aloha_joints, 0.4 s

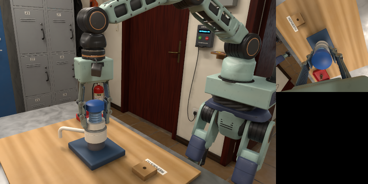R joints 17 56 10 57 -8 68 93, 667 -143 128, 0 0 -100, 98 -20 0, 57. Torso joints 417. Camera 978 363 408, -66 -69 -31, -73 68 4
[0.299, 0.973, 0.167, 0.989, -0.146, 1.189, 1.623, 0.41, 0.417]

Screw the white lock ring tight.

[0.224, 0.977, 0.005, 0.978, 0.003, 1.192, 2.430, 0.34, 0.418]
